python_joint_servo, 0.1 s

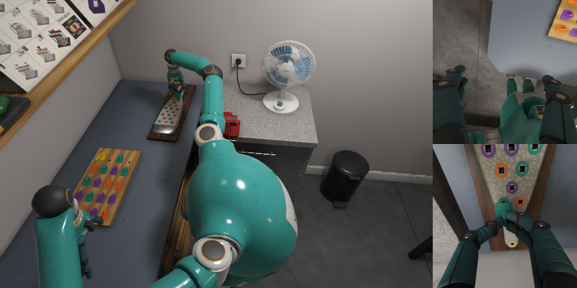R joints 103 122 -101 61 109 -81 -30, 262 -785 97, -1 -10 -99, 98 -19 1, 1, tips 0 -9 146, 12 9 147, -12 9 147. L joints 123 72 -54 108 -59 115 -16, 400 189 282, 0 0 -100, 0 -100 0, 126, tips 0 75 145, 12 -74 147, -12 -74 147. Torso joints 412. Base. Camera 53 495 1002, 0 -69 -73, -100 2 -2
right.servo_j([1.805, 2.131, -1.763, 1.071, 1.902, -1.420, -0.519])
right.gripper.move(0.001)
right.move_thumb(0.000, -0.009, 0.146)
right.move_index(0.012, 0.009, 0.147)
right.move_middle(-0.012, 0.009, 0.147)
left.servo_j([2.149, 1.261, -0.938, 1.882, -1.037, 2.000, -0.285])
left.gripper.move(0.126)
left.move_thumb(0.000, 0.075, 0.145)
left.move_index(0.012, -0.074, 0.147)
left.move_middle(-0.012, -0.074, 0.147)
torso.move(0.412)
base.move(0.000, 0.000, 0.000)

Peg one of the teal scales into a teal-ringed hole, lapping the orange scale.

right.servo_j([1.799, 2.136, -1.787, 1.092, 1.915, -1.382, -0.495])
right.gripper.move(0.000)
right.move_thumb(0.000, -0.004, 0.143)
right.move_index(0.012, 0.005, 0.145)
right.move_middle(-0.012, 0.004, 0.145)
